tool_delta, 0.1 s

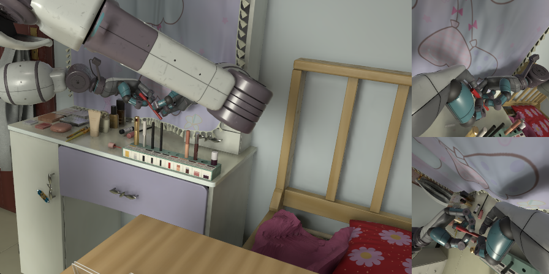R -153 400 1392, -88 41 -23, 1 51 86, 0, tips 24 43 133, 27 70 135, 9 56 79. L -166 384 1402, 79 48 -38, -47 8 -88, 0, tips 24 -45 133, 28 -68 135, 9 -55 79. Base. Camera 551, 3 33 94, 100 -8 0

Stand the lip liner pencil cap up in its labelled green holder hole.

R500500500500500500509t500492500i499510500m500498506 L500500500t501493496i501508495m500500499 B500500500
